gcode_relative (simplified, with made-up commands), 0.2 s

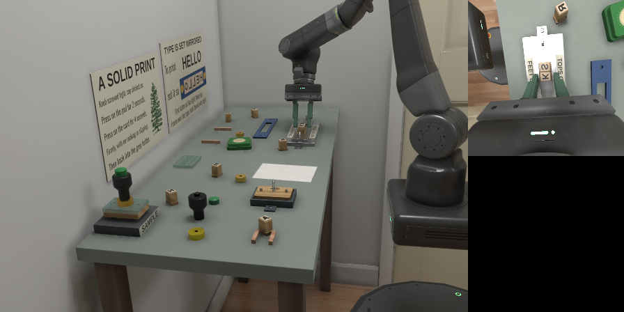R 428 -177 43, 1 37 -93, 100 -2 0, 30. Base. Camera 289 1219 441, 24 -91 -33, -97 -23 -6

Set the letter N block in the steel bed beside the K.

G91 G1 X0.2 Y0.9 Z9.8
